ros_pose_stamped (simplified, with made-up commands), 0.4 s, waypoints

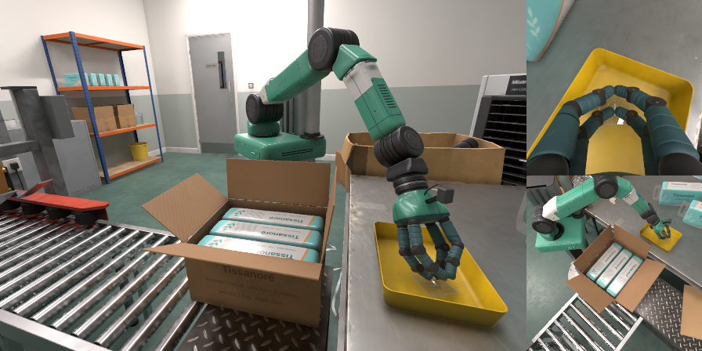R 77 718 802, 21 60 -77, 94 -33 0, 0, tips 18 -6 146, 18 7 146, -18 8 147, -18 -8 147. Camera 522 920 1124, -41 -85 -32, -89 45 -3
pose: {position: {x: 0.0773, y: 0.7175, z: 0.8017}, orientation: {x: -0.768, y: -0.546, z: -0.273, w: 0.195}}
gripper: {position: 0.0000}
thumb: {thumb_x: 0.0184, thumb_y: -0.0060, thumb_z: 0.1459}
index: {index_x: 0.0184, index_y: 0.0070, index_z: 0.1461}
middle: {middle_x: -0.0184, middle_y: 0.0080, middle_z: 0.1466}
ring: {ring_x: -0.0184, ring_y: -0.0076, ring_z: 0.1466}

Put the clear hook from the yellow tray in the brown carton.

pose: {position: {x: 0.0773, y: 0.7179, z: 0.8613}, orientation: {x: -0.768, y: -0.546, z: -0.273, w: 0.195}}
thumb: {thumb_x: 0.0184, thumb_y: -0.0027, thumb_z: 0.1454}
index: {index_x: 0.0184, index_y: 0.0027, index_z: 0.1442}
middle: {middle_x: -0.0184, middle_y: 0.0027, middle_z: 0.1444}
ring: {ring_x: -0.0184, ring_y: -0.0025, ring_z: 0.1444}
